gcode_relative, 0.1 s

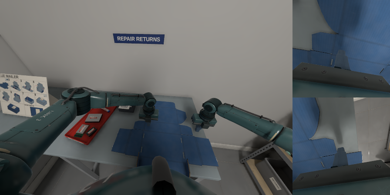R 482 -264 36, 0 1 -100, 0 -100 -1, 0. L 486 38 39, 1 -1 -100, -1 -100 1, 0. Base. Head 7 40. Camera 114 10 578, 76 9 -65, 12 -99 0

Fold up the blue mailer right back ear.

T1 G91 G1 X0.8 Y0.9 Z-13.9 A0.0 B0.0 C0.0 S0.5
T2 G91 G1 X0.9 Y1.1 Z-14.7 A0.0 B0.0 C0.0 S0.4
